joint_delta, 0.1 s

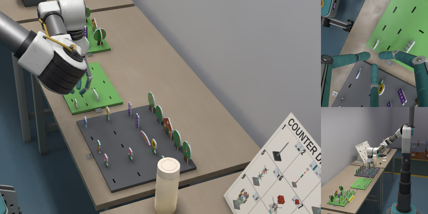R joints 48 36 -82 116 51 -88 84, 437 -80 87, 1 0 -100, 99 -10 1, 19, tips 0 -16 199, 14 8 200, -14 8 199. Torso joints 468. Base. Camera -99 -1442 1124, 43 67 -60, 86 -50 5

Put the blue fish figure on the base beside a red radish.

R485587502519505547451499t500500500i500500500m500500500 B500500500
